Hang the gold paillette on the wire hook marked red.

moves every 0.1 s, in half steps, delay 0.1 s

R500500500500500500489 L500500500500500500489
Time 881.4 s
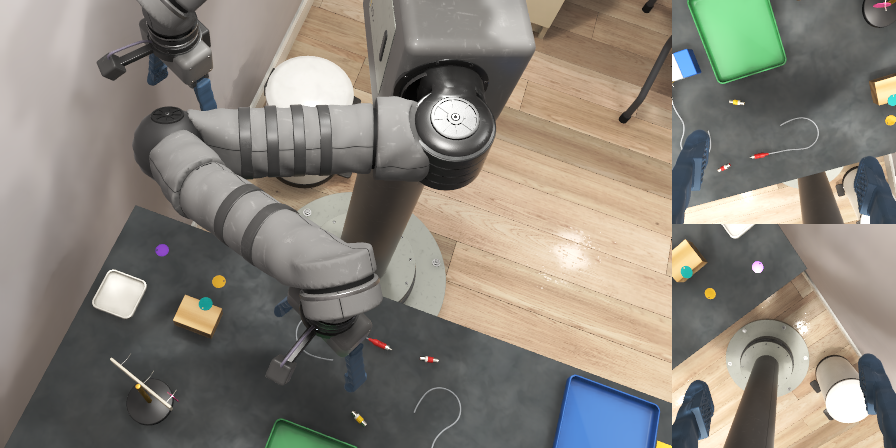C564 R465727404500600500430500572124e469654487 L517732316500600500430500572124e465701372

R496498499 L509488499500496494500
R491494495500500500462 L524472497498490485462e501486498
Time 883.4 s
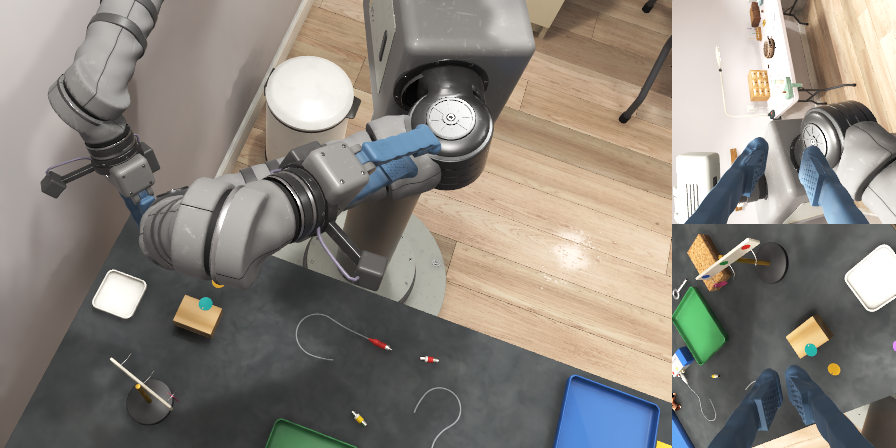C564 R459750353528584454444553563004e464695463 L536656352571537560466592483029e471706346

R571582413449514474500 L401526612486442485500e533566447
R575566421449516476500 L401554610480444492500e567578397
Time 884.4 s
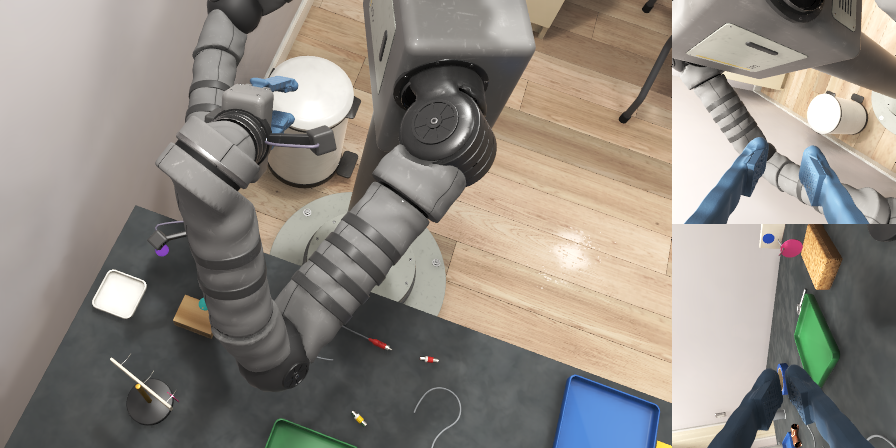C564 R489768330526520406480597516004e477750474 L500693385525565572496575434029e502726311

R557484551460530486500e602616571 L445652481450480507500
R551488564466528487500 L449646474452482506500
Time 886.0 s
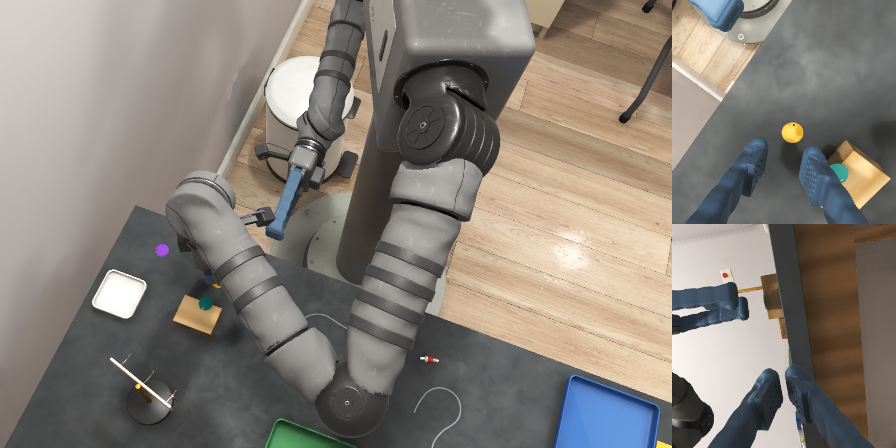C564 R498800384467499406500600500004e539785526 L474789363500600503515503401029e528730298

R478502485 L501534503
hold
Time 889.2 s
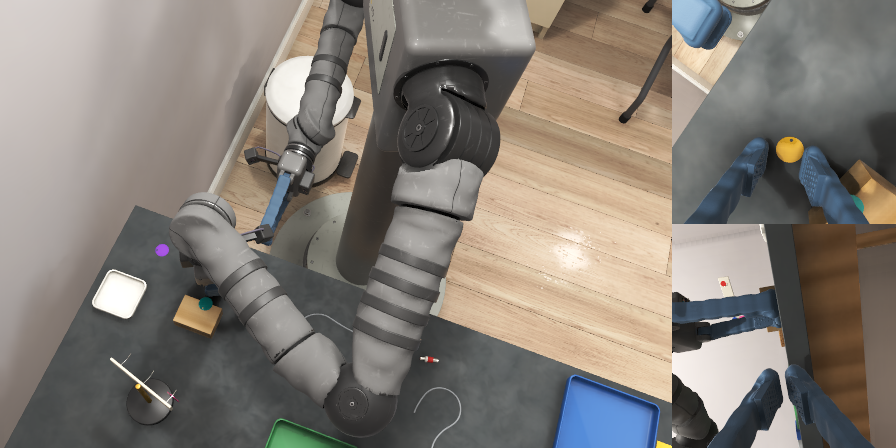C564 R494800382467500406500600500004e536785523 L474800362499600504515504401029e531735299

R481502507 L495504530502500501500
R479502508 L494504534
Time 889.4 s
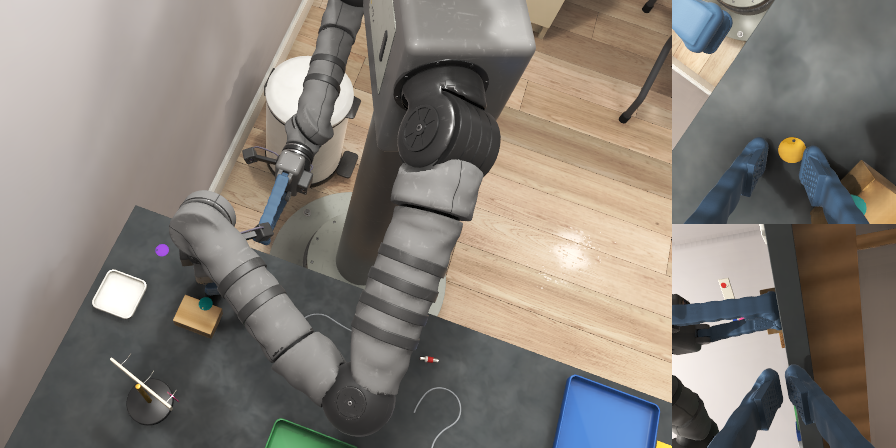C564 R493800382467500406500600500004e535785523 L474800363500600504516504401029e530735299

R479502508 L493504536
R479502508 L495504536
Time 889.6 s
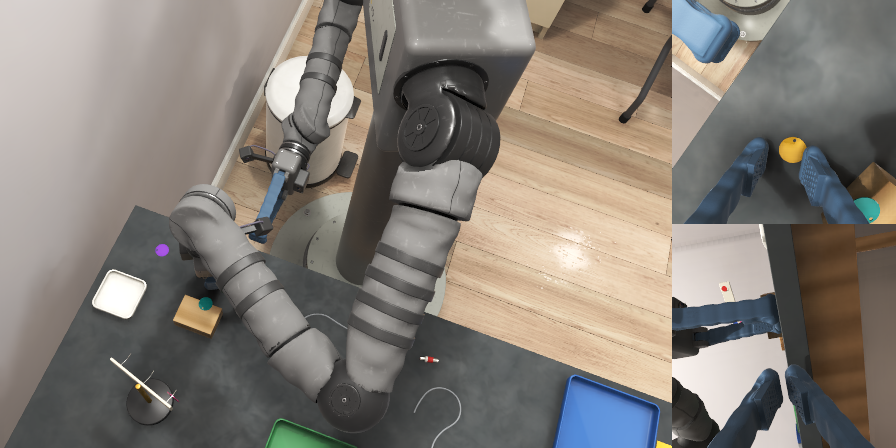C564 R491800383467500406500600500004e533784524 L473800366499600504516504401029e529737300

R477500507 L495504536
R479502506 L495504536e474510515
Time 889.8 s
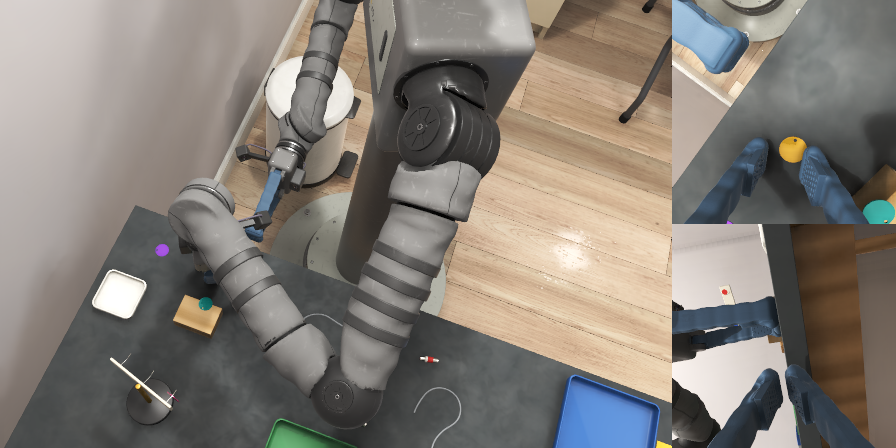C564 R489800384467500406500600500004e530784525 L473800369499600504516504401029e526738302

R477502507 L495504536e472506515
R477502507 L495504538e470502516
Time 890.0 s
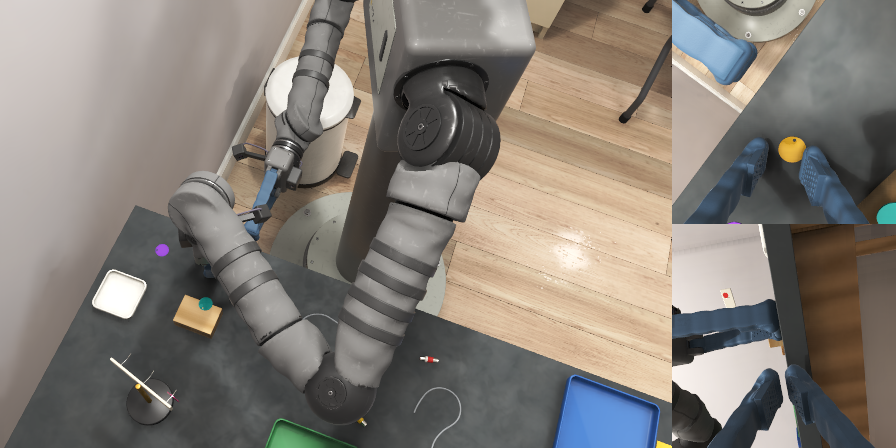C564 R488800384467500406500600500004e528783525 L472800371499600504516504401029e524739303

R479502508 L493504536e472502516
R479500508 L496504534e472502516
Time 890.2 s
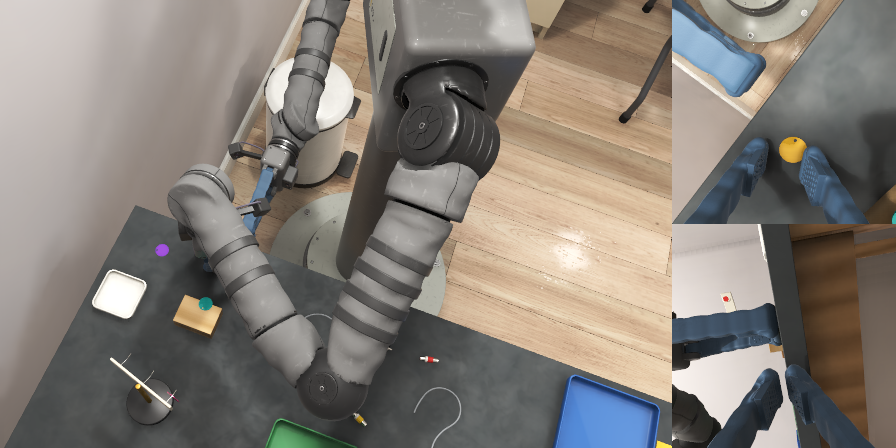C564 R486801385467500406500600500004e526782526 L472800375499600504516504401029e522739305

R479502508 L493504536e472502516
R479500506 L495504536e472502516
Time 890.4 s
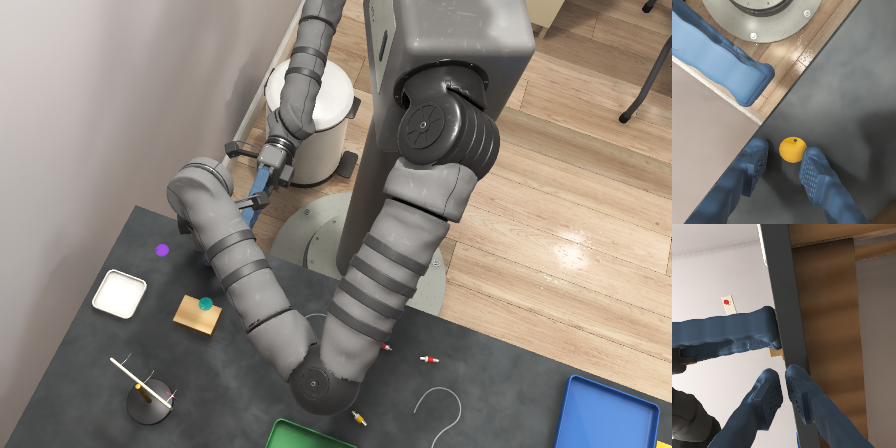C564 R484801385467500406500600500004e524782526 L471800377499600504516504401029e519739306

R484502505 L494504532e474500515
R489500503 L495504530e477498514
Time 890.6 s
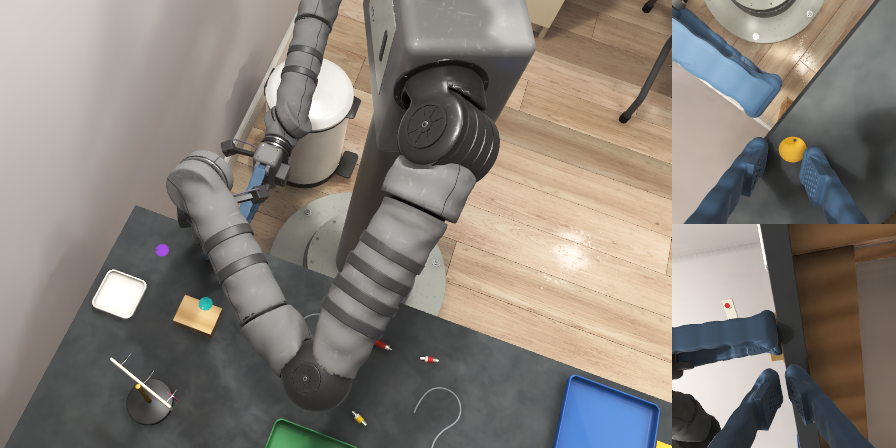C564 R482801386467500406500600500004e522781527 L471800380499600504516504401029e516739307

R493500502 L497504522e482496509
L498504514e488494505
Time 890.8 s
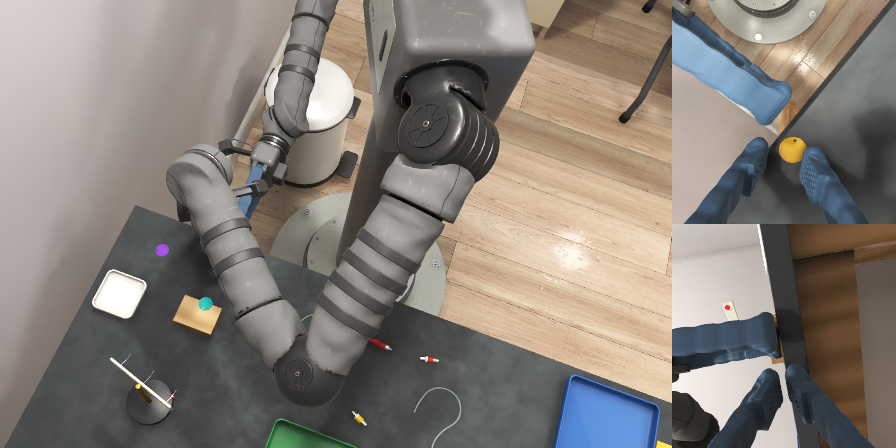C564 R481801386467500406500600500004e521780527 L471800383499600504515504401029e514739309

Le493496502
L498504506
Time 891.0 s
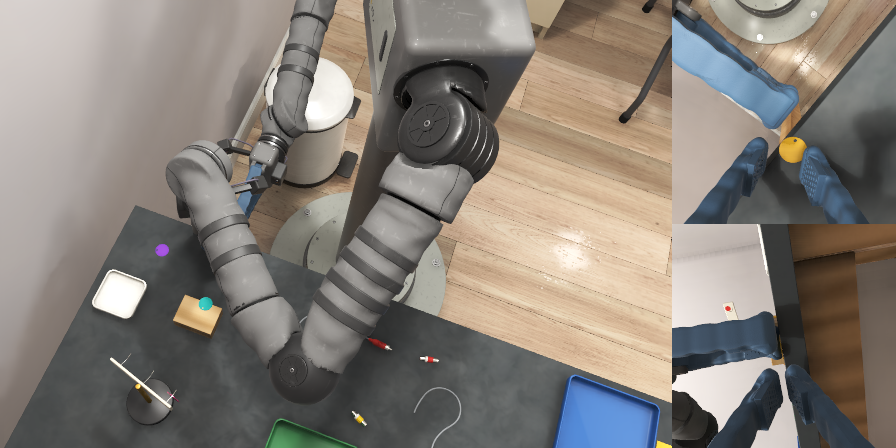C564 R481801386467500406500600500004e520780527 L470800384499600504516504401029e512738309

hold
hold
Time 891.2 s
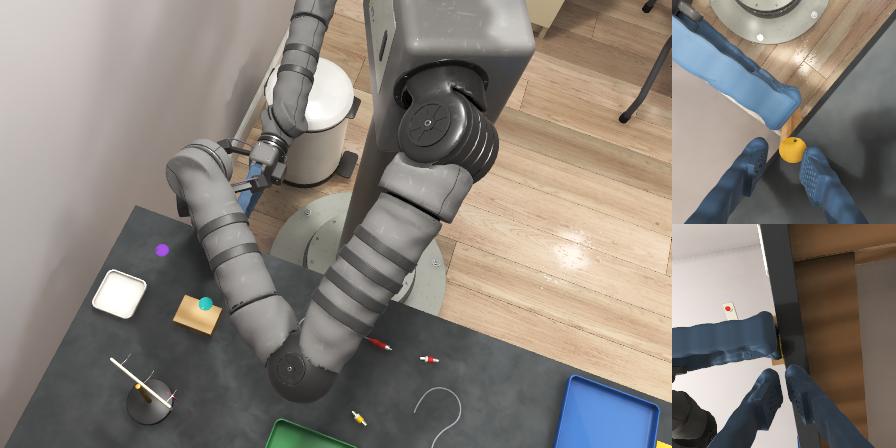C564 R481801386467500406500600500004e520780527 L470800384499600504516504401029e512737309

hold
R494502498
R489502495
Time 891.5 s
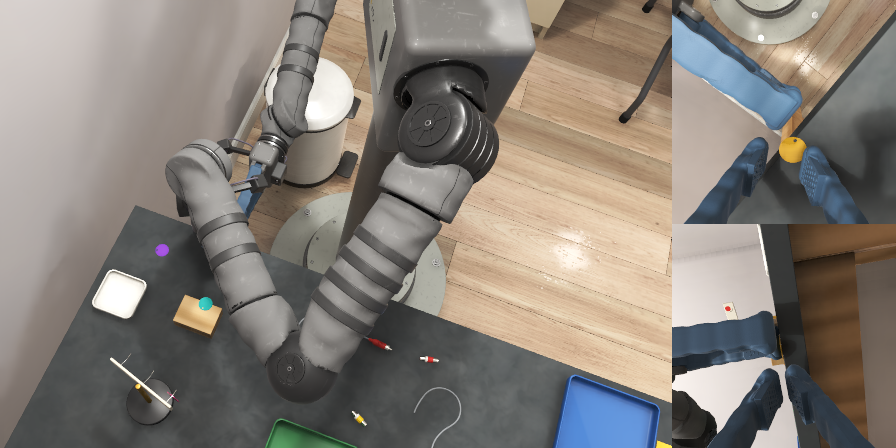C564 R481801386467500406500600500004e520780527 L470800385499600504516504401029e512737309

R482500490 L499504502
R479500487 L499504504
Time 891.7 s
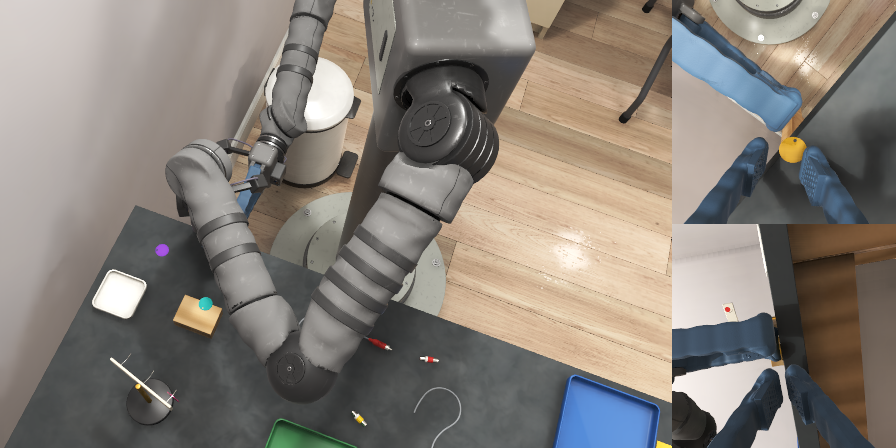C564 R480801386467500406500600500004e520780527 L470800385499600504516504401029e512737309

R478500489 L498504506
R482500490 L500504508
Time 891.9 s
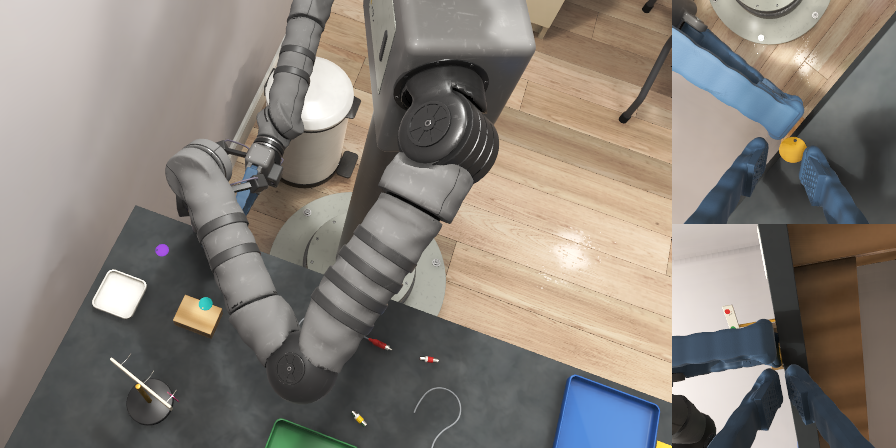C564 R478801385467500406500600500004e518780526 L470800385499600504516504401029e512737309

L500504508
R494500498 L500504508
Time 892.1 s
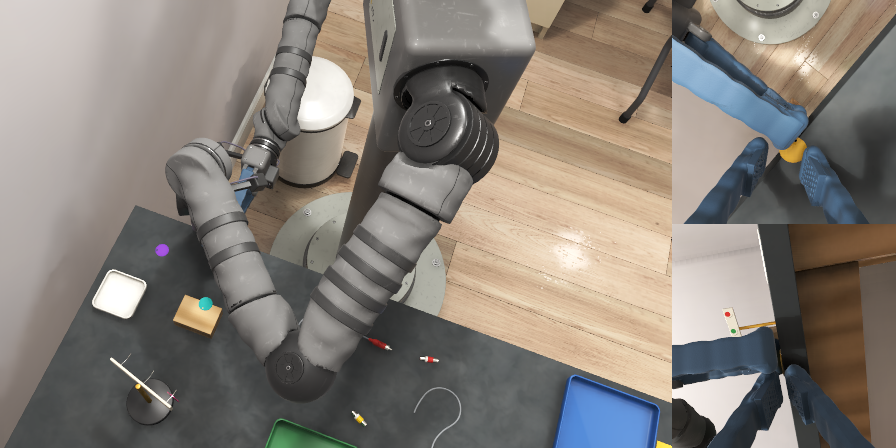C564 R477801384467500406500600500004e517780525 L470800385499600504516504401029e511738310

hold
R498500499500500500495
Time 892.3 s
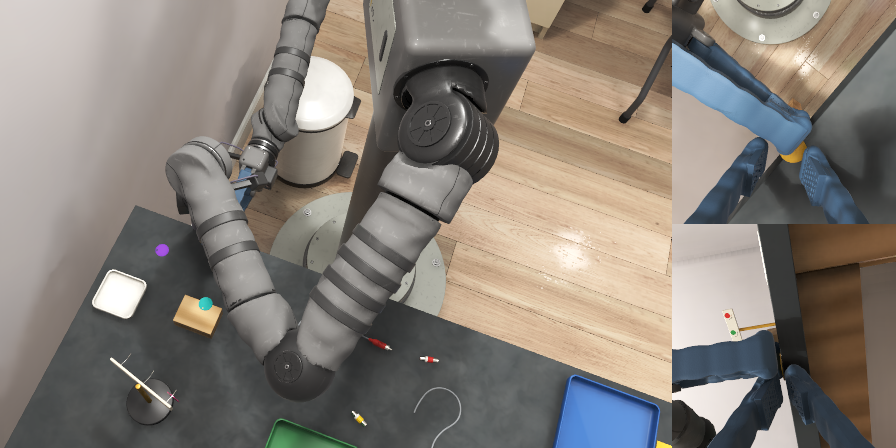C564 R476801384467500406500600500004e516780524 L470800386499600504516504401029e511738310

hold
hold
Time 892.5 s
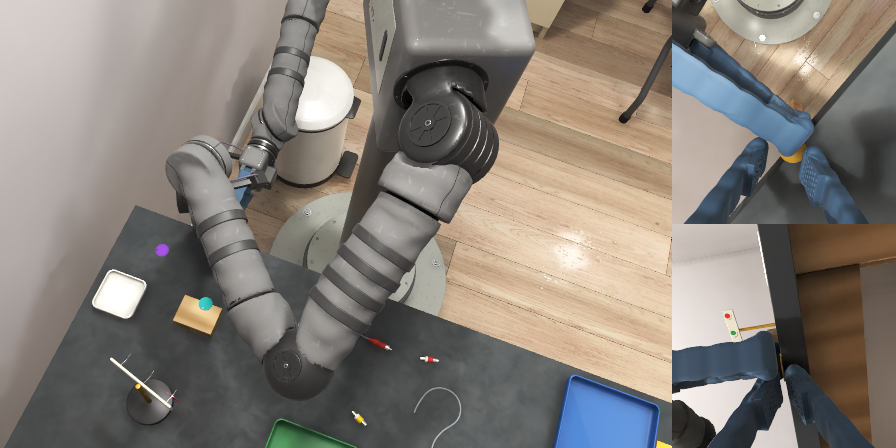C564 R476801384467500406500600500004e516780524 L470800386499600504516504401029e511738310

hold
hold
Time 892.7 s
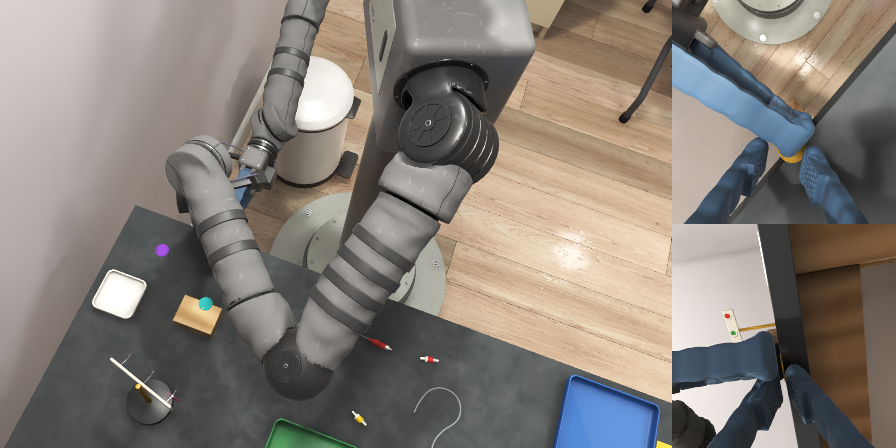C564 R476801384467500406500600500002e516780524 L470800386499600504516504401029e511738310

hold
hold
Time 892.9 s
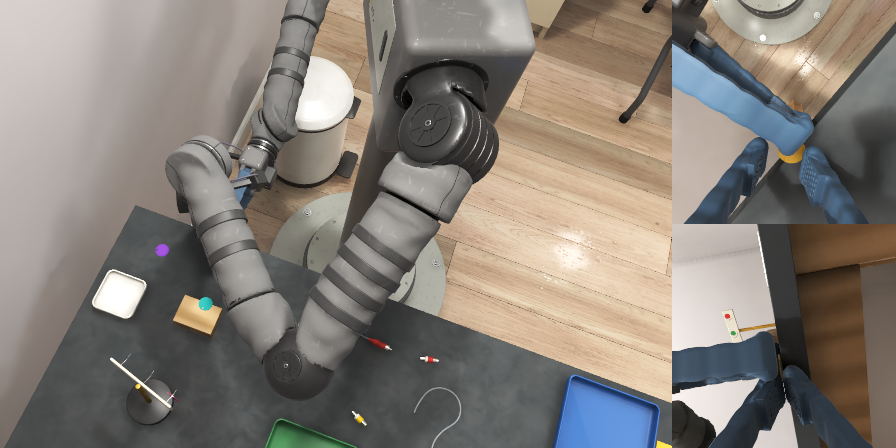C564 R476801384467500406500600500000e516780524 L470800386499600504516504401029e511738310

hold
L499500497
L500496494499498502500
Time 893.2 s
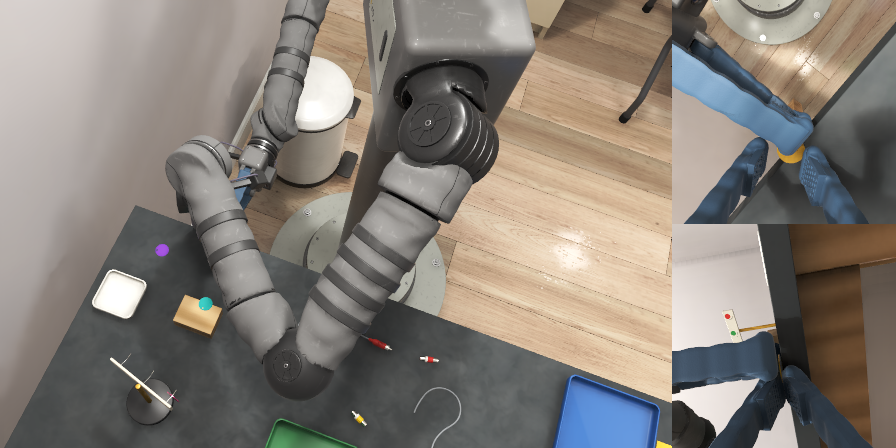C564 R476801384467500406500600500000e516780524 L470800386499600504516504401029e511738310

R500496500 L502494494498492508500e502490492
R500490500 L502492494493484515500e499482491
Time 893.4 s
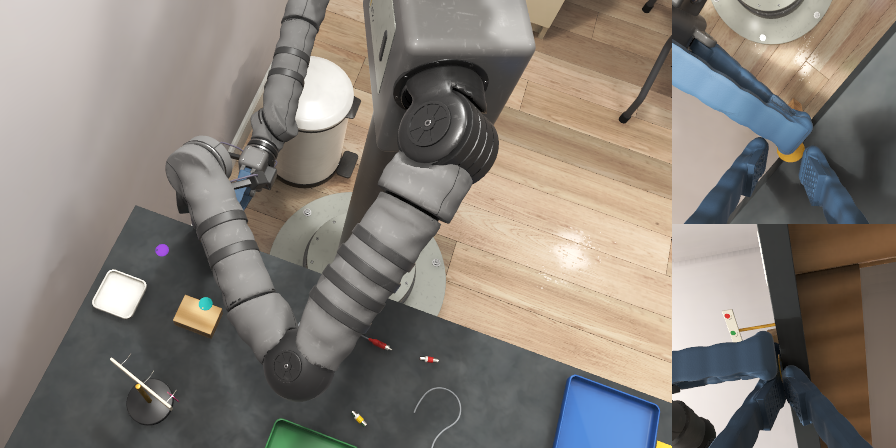C564 R476801384467500406500600500000e516780524 L470800386499600504516504401029e511738310

R500486500 L503492497492480519500e492476493
R500484500 L503492499490478520500e487474496
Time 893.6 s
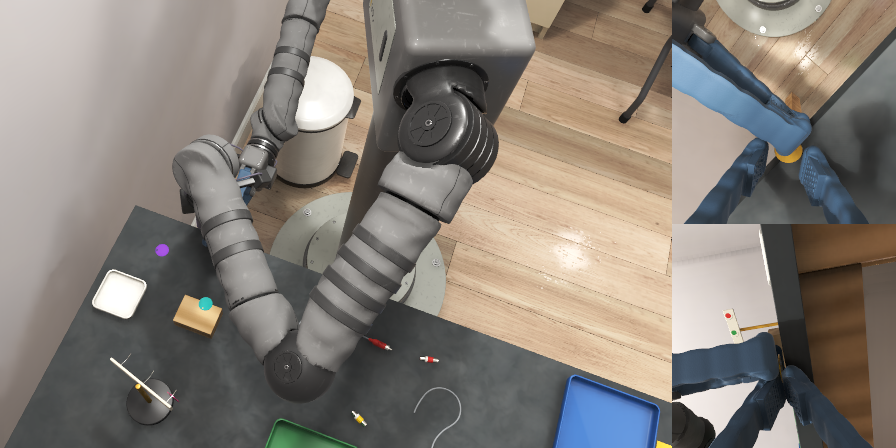C564 R476800384467500406500600500000e516780524 L470800385494600502521503402029e511737309

R500486500 L503494499490480518500e484476499
R500488500 L503496499493484515500e483476501
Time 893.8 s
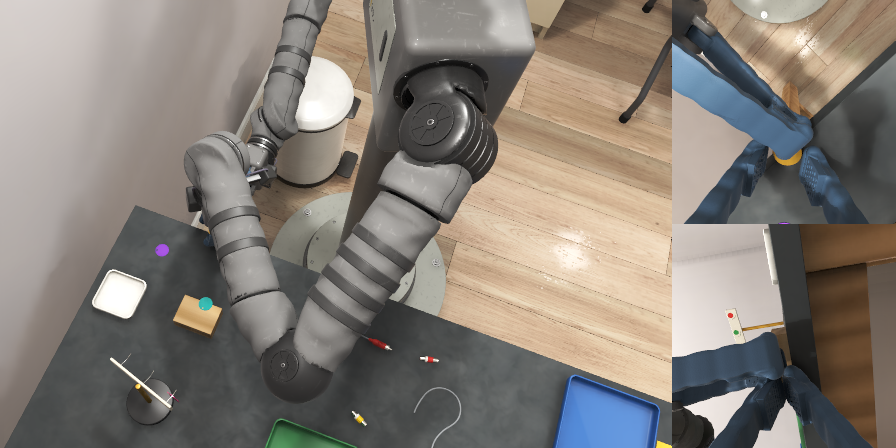C564 R476798384467500406500600500000e518780524 L471799385487599498528501404029e509734309

L501498498495490509500
hold
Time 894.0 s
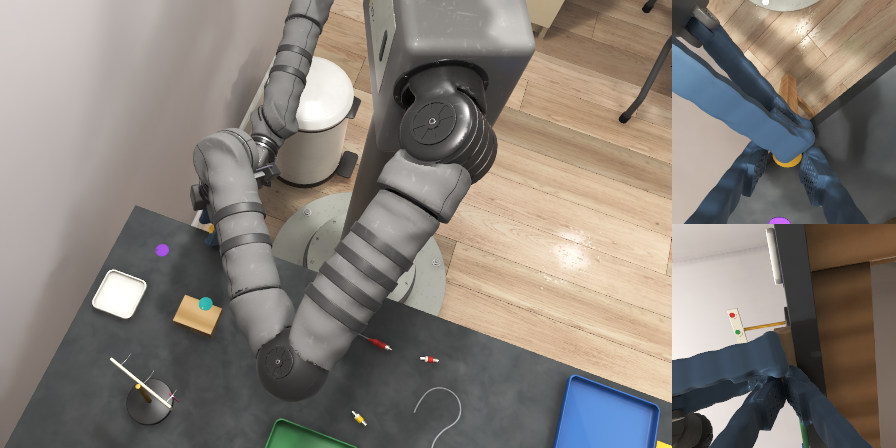C564 R476798384467500406500600500000e519780525 L471799385484599496531501405029e508733309

hold
hold
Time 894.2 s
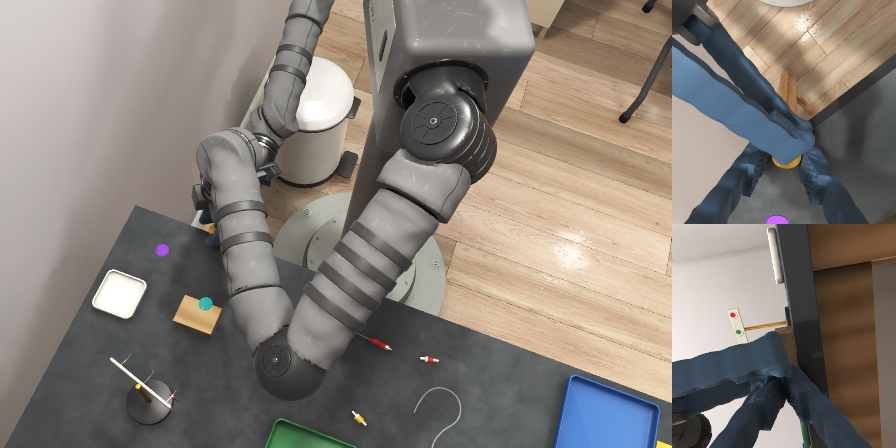C564 R476797384467500406500600500000e519781525 L471799385483598495532501405029e508732309

hold
L500500500500500500493
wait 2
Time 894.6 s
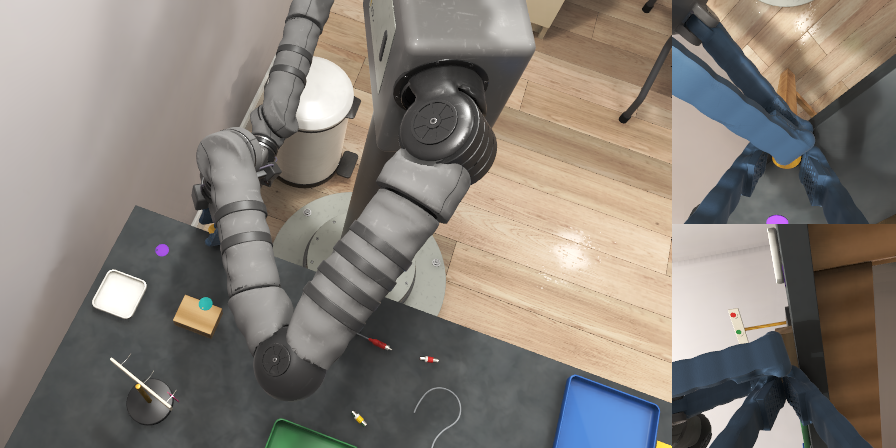C564 R476797384467500406500600500000e519781525 L471799385483598495532501405029e508732309

hold
hold
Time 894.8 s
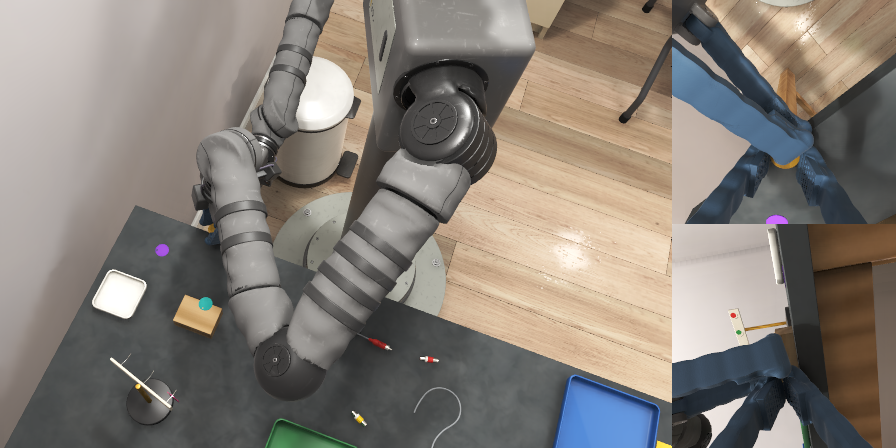C564 R476797384467500406500600500000e519780525 L471799385483598495532501405023e508732309

hold
R500500500500500500510
R500500500500500500503
R503500503
R509500511
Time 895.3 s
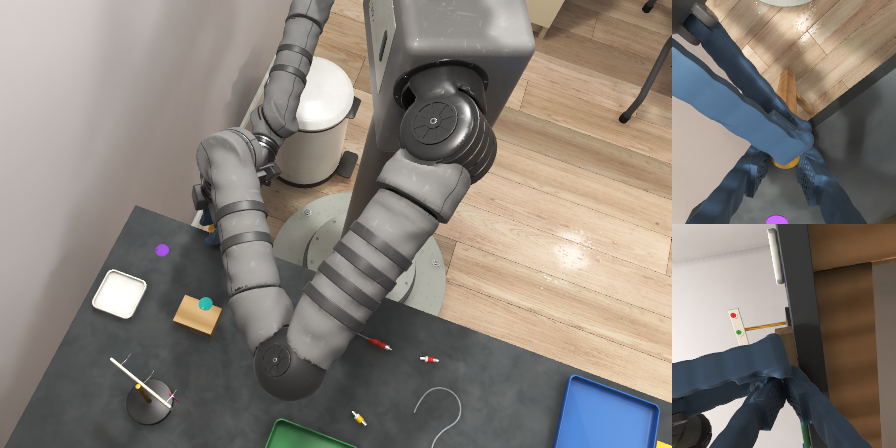C564 R476797384467500406500600500000e519781525 L471799385483598495532501405023e508732309

R516500522
R523500532
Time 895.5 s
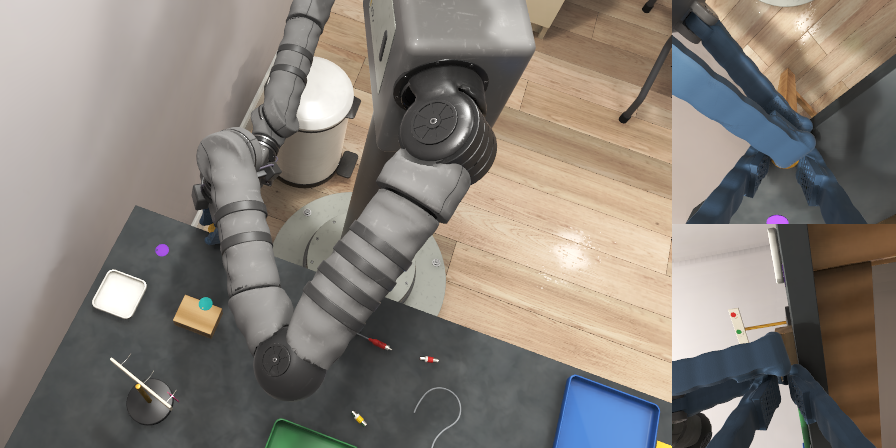C564 R476797385467500406500600500008e519781525 L471799385483598495532501405023e508732309

R530500539 L499496496500502500500
R533500544 L499492491501508498500
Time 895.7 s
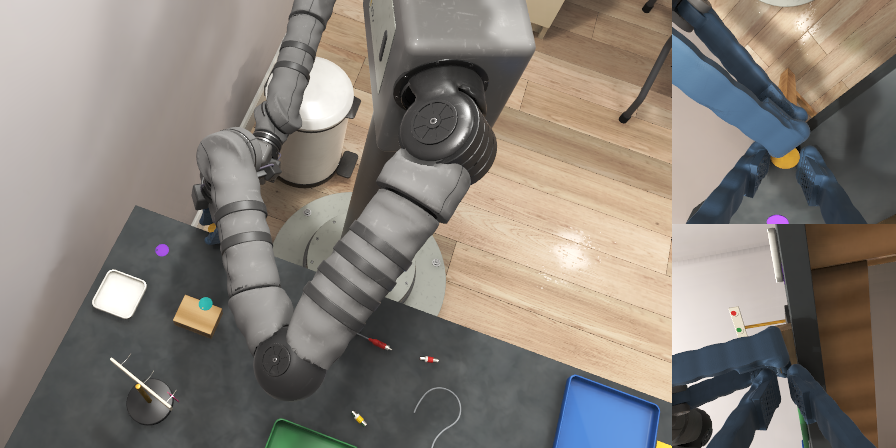C564 R478797387467500406500600500008e521780528 L471799385483598495532501405023e508732309

R531498541 L496480480500518494500
R527500534 L491468468499532489500
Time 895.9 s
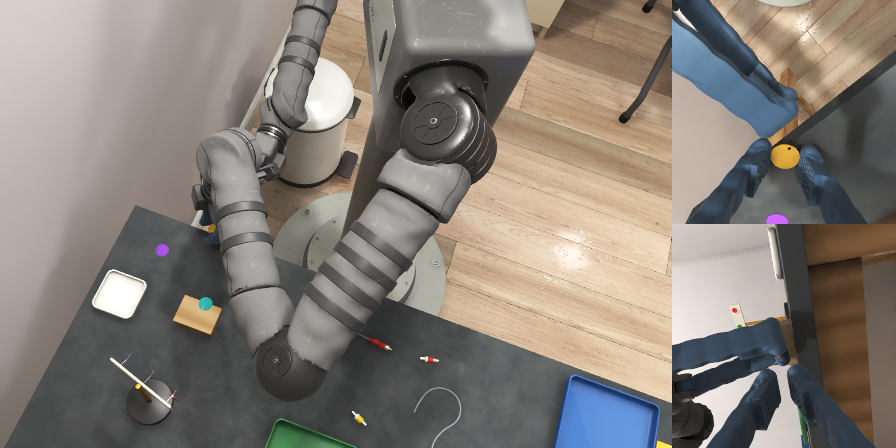C564 R481797391467500406500600500008e523780531 L471798385484599495531501405023e508731308

R518500522 L489454453498546485500
R511500512 L487442441500556481500
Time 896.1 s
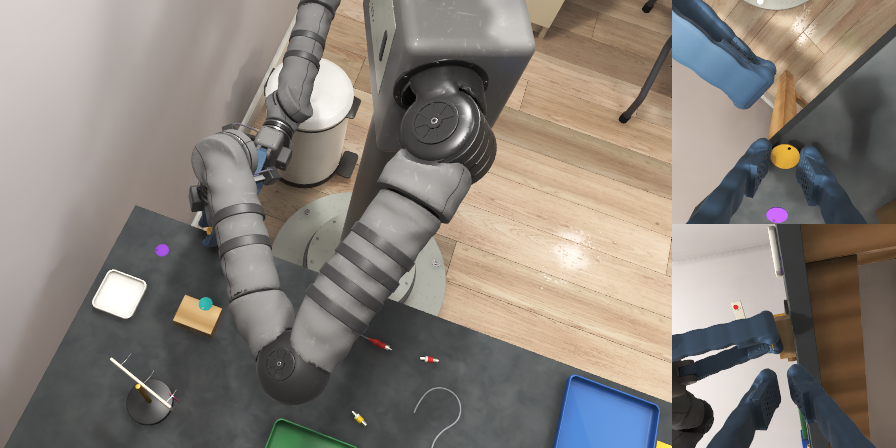C564 R483798394467500406500600500008e525779534 L470796382486599496524500403023e509728307

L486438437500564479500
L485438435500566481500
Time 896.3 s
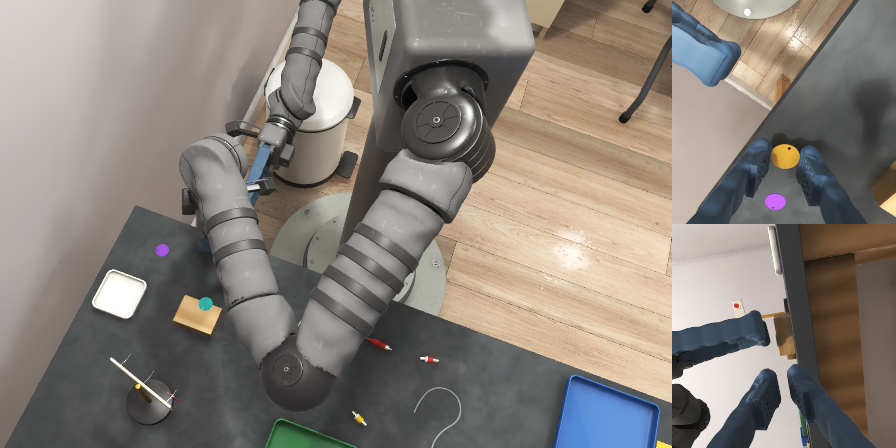C564 R485797395467500406500600500008e525778536 L469790376491600498503498400023e512720302

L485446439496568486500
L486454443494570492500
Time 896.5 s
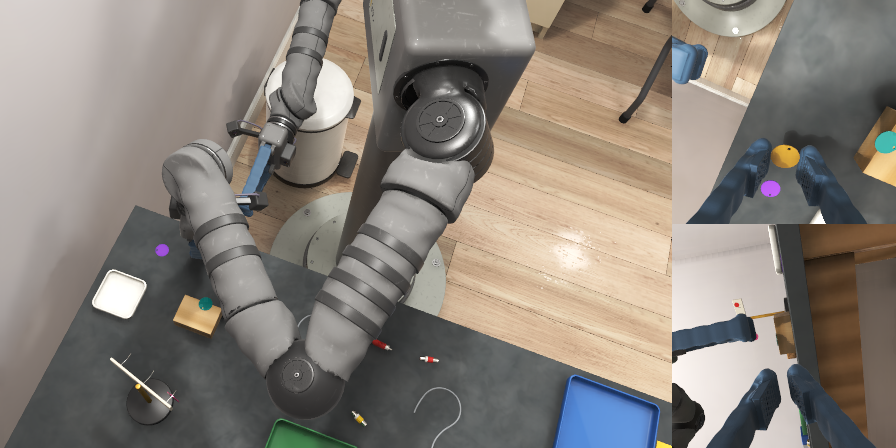C564 R485797395467500406500600500008e525778536 L468786372496600499489498401023e512718301

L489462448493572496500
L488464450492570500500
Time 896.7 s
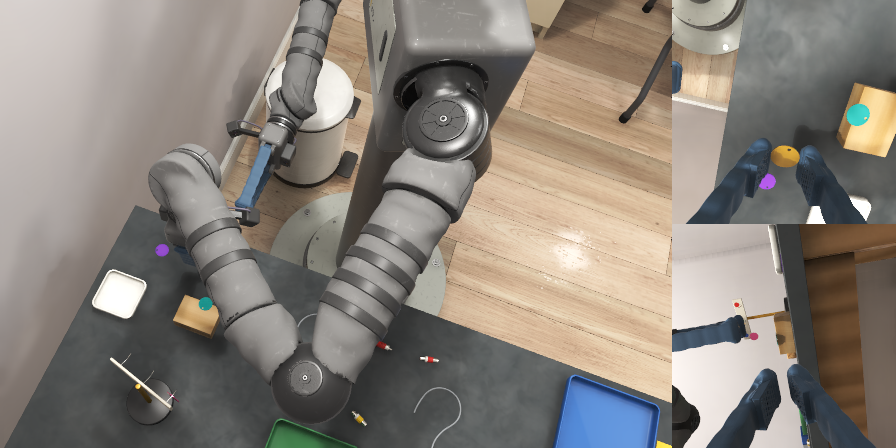C564 R485797395467500406500600500008e525778536 L467782367498600498469498405023e514713299

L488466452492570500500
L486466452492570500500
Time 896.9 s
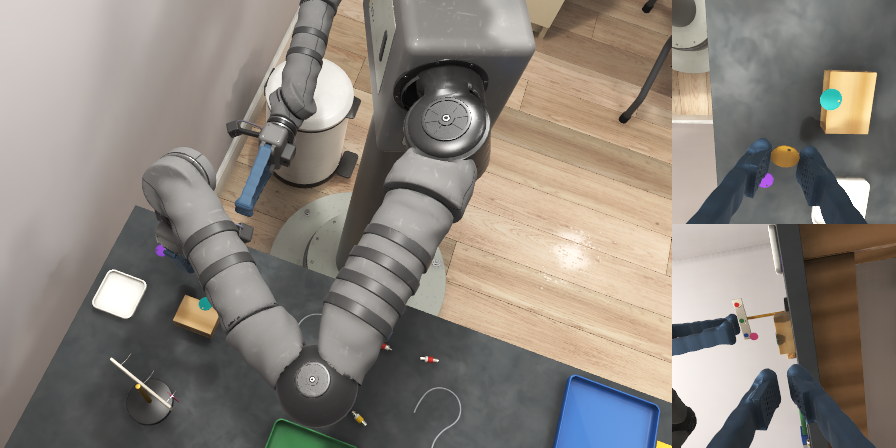C564 R485798395467500406500600500008e525778536 L465778362498600496446495416023e516708297

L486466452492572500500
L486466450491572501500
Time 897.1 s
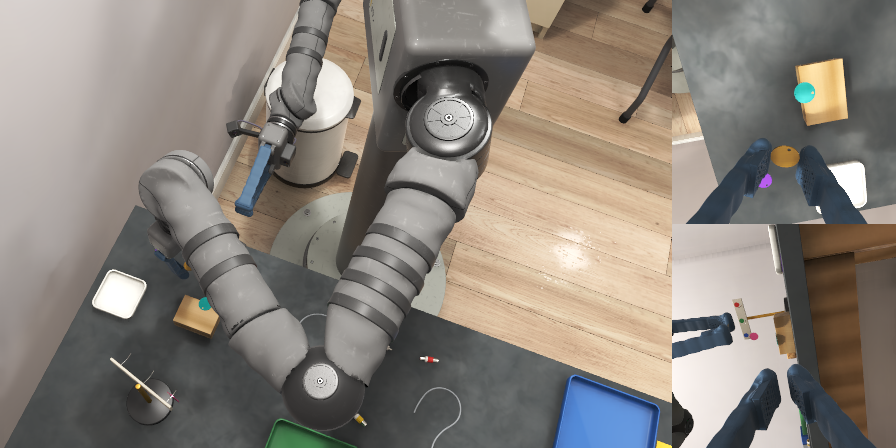C564 R485798395467500406500600500008e525778536 L464775358497600494430494429023e518705296

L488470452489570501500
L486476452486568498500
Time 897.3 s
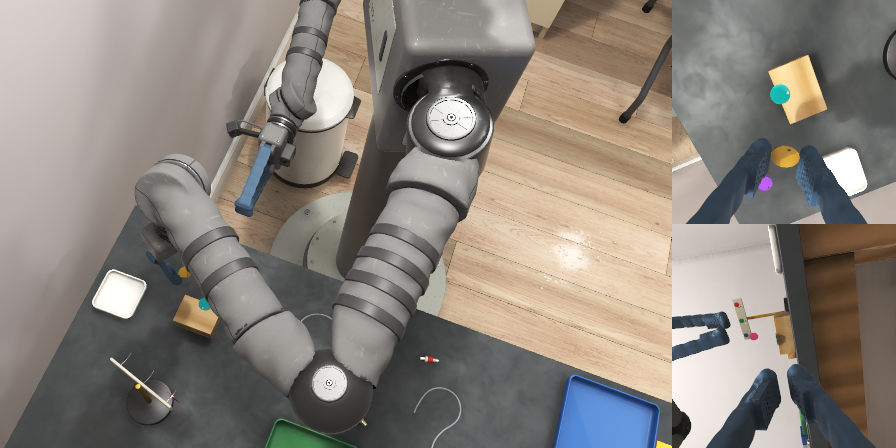C564 R485798395467500406500600500008e525778536 L463773355495600493420492441023e519704295

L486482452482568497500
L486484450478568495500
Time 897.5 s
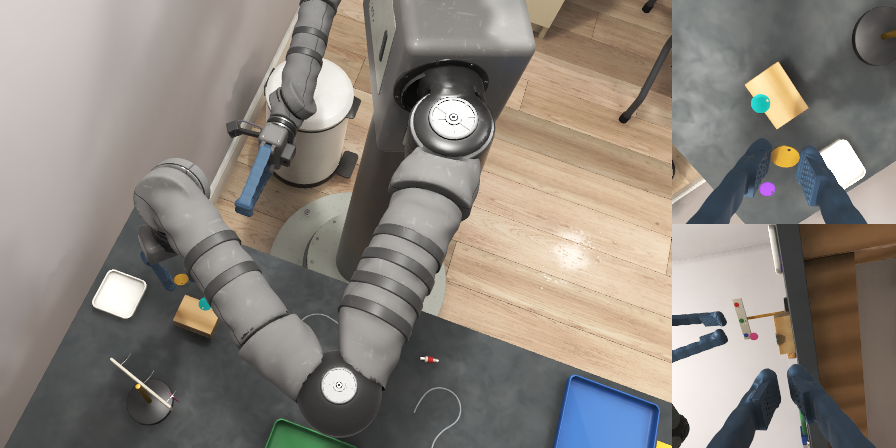C564 R485798395467500406500600500008e525778536 L462771351494599491409490459023e521702294

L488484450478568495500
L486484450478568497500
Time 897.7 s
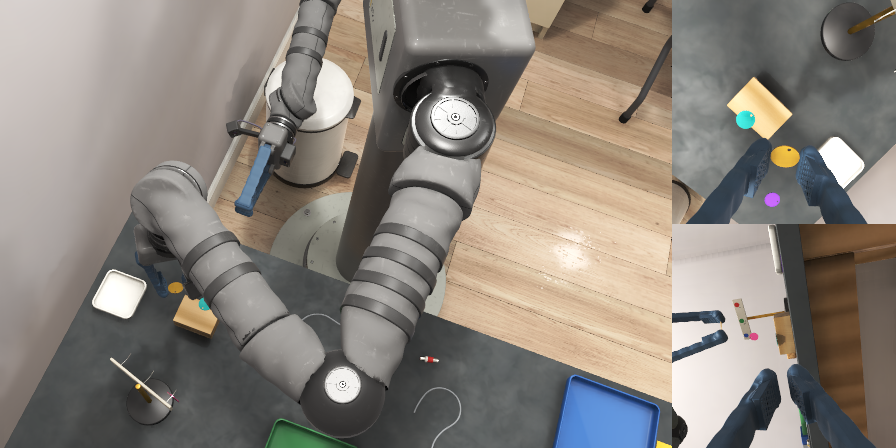C564 R485798395467500406500600500008e525778536 L461769346492599485402490483023e522699293

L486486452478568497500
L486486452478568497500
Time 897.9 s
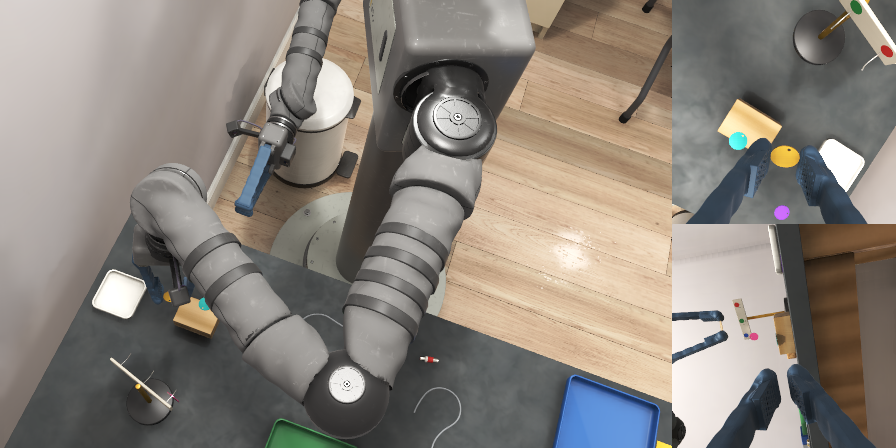C564 R485798395467500406500600500008e525778536 L460768343490598482401490498023e523698293

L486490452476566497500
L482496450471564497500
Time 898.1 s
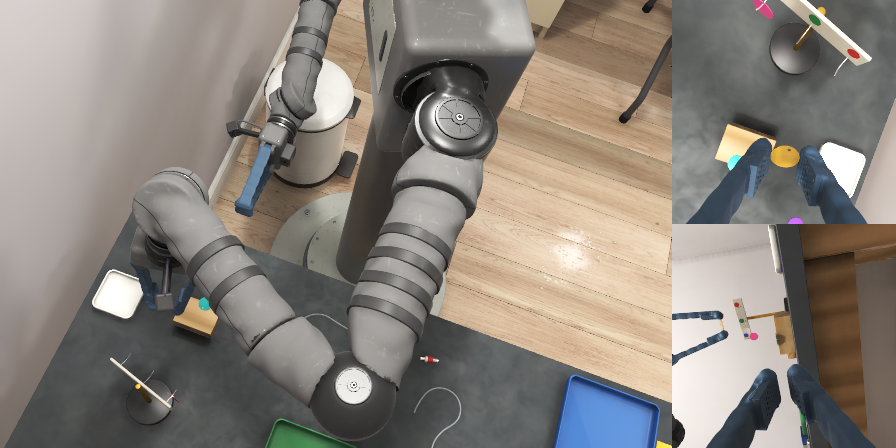C564 R485798395467500406500600500008e525778536 L459767338487597478402491519023e525697293

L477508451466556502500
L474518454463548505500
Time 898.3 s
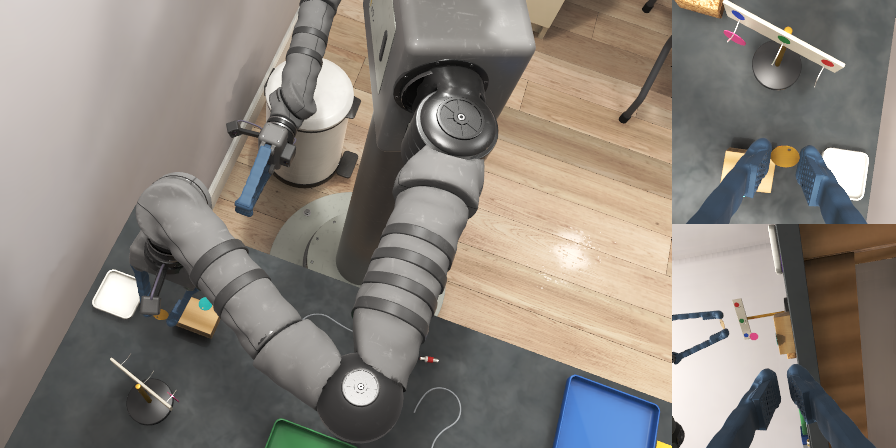C564 R485797395467500406500600500008e525778536 L457767334483595474407494537023e526696292

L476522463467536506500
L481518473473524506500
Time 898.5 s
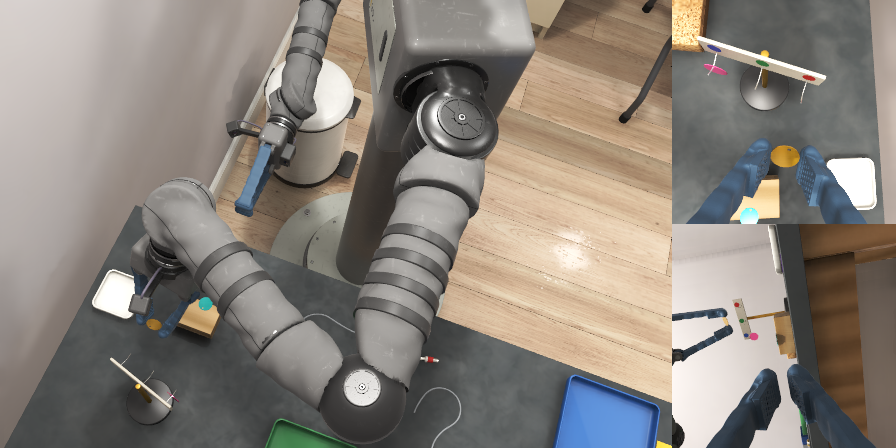C564 R485797395467500406500600500008e525778536 L455768330478592467414497551023e527696292

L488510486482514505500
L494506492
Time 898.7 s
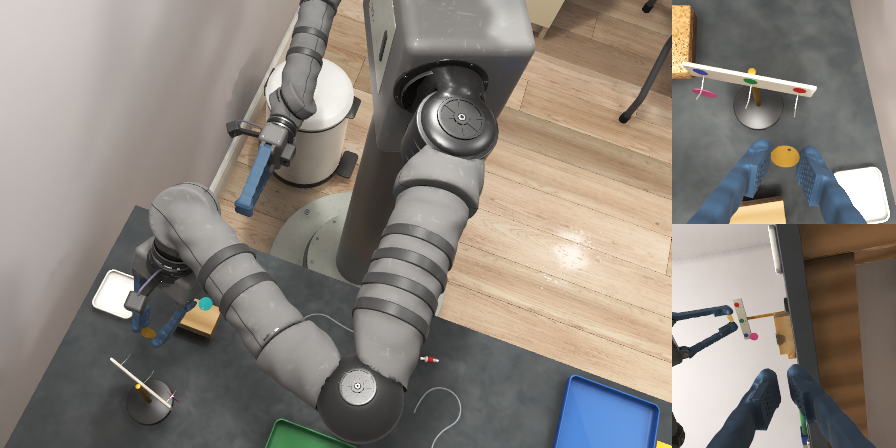C564 R485798395467500406500600500008e525778536 L453770328473588461419501559023e526697292

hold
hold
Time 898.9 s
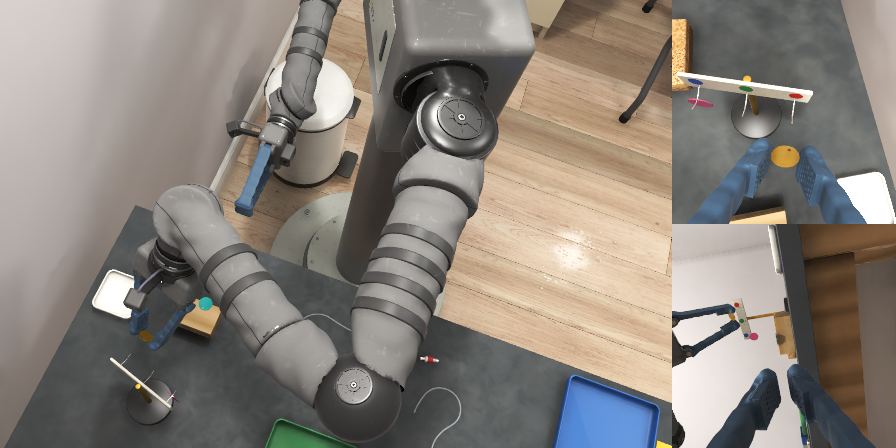C564 R485798395467500406500600500008e525778536 L453770327471586459421502561023e526697292

hold
hold
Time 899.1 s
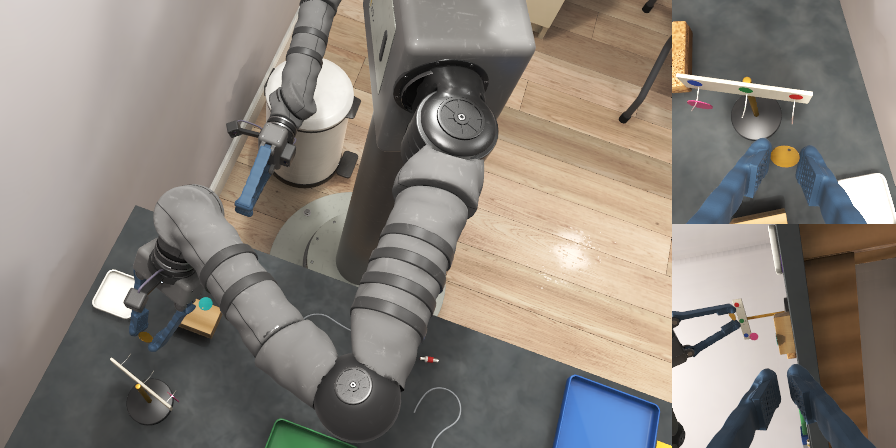C564 R485798395467500406500600500008e525778536 L453770327471586458421502561023e526697292

L499502497
L495504494
L490508491
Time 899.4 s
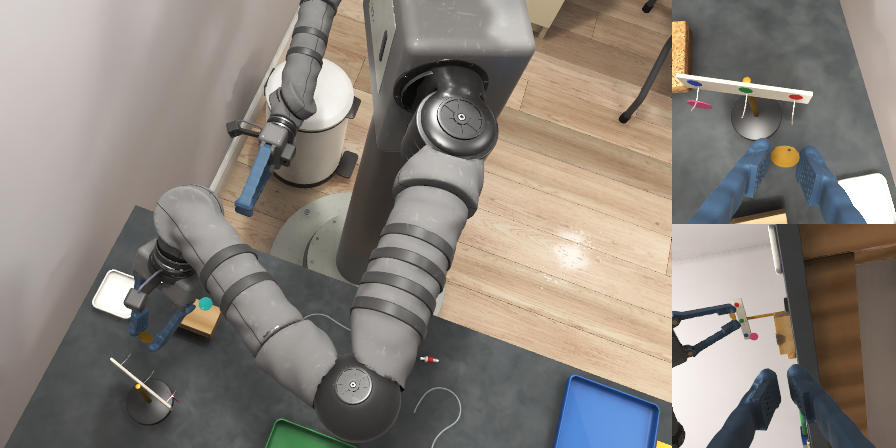C564 R485798395467500406500600500008e525778536 L452771326471586458421502561023e526697292

L487512488
L486514485
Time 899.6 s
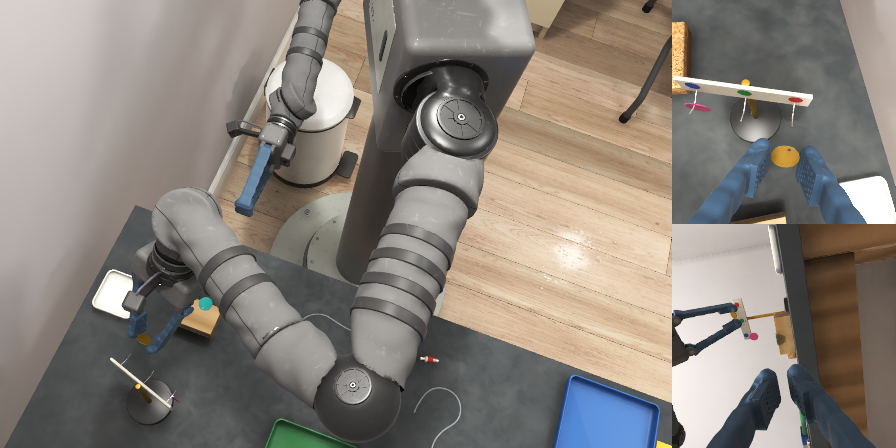C564 R485797395467500406500600500008e525778536 L452771326471586459421502561023e526698292

L488514484
L490512486
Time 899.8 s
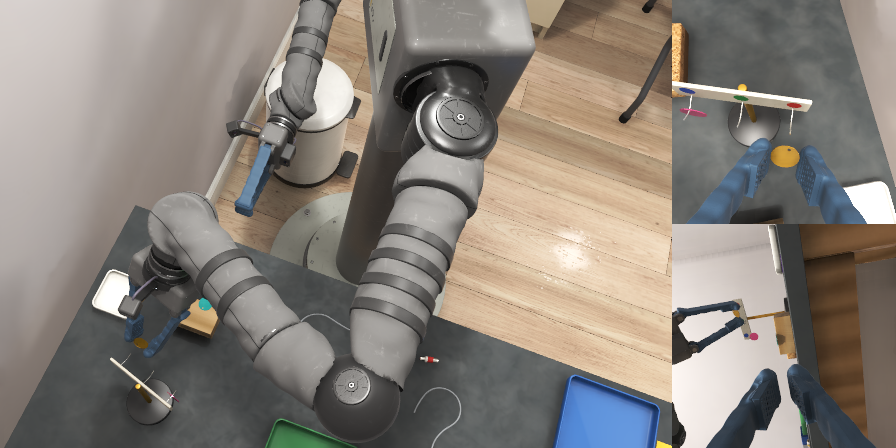C564 R485797395467500406500600500008e525778536 L450773324471586458421502561023e526698292

L493510489
L496506492
